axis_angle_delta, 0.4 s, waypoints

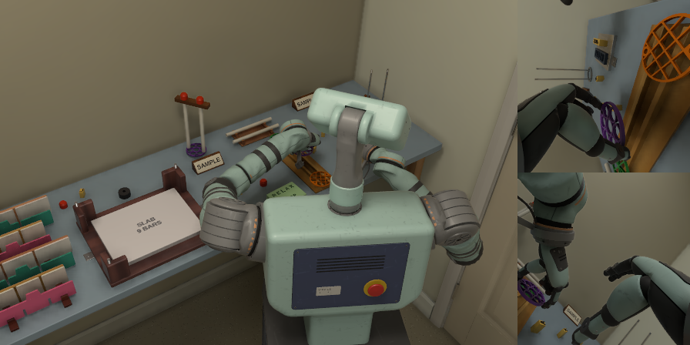R 560 -120 160, 73 29 -62, 54 31 78, 81, tips 13 -10 103, 18 89 104, 3 90 105. L 630 -19 69, 53 24 -82, -42 91 -1, 43, tips 12 -1 105, 13 -76 106, 6 -37 54. Base. Camera -783 243 1221, 75 -6 -66, -8 -100 0

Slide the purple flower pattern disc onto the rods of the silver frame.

right position: 0.0 0.0 0.0
left position: -2.8 0.1 7.6; rotation: -0.50 -0.04 -0.87 7.6; gripper: 2.8; thumb: 0.1 -1.2 0.1; index: 0.0 1.1 0.0; middle: 0.0 0.0 0.0
base: 0.0 0.0 0.0
